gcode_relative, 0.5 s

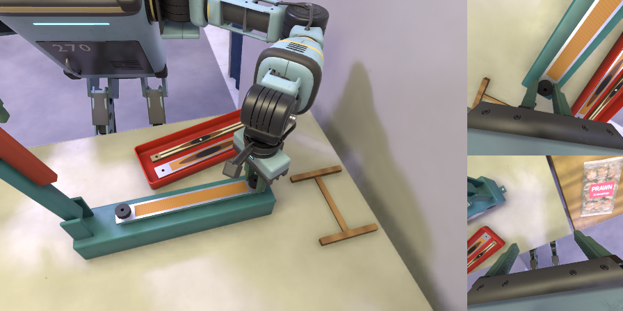R 464 -115 243, 0 0 -100, 0 -100 0, 110. L 538 407 100, 0 0 -100, -85 -53 0, 28. Base. Camera 874 311 636, -60 8 -79, 8 100 4

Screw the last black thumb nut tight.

T2 G91 G1 X-0.1 Y0.0 Z-0.1 A-0.4 B0.4 C-44.3 S0.1
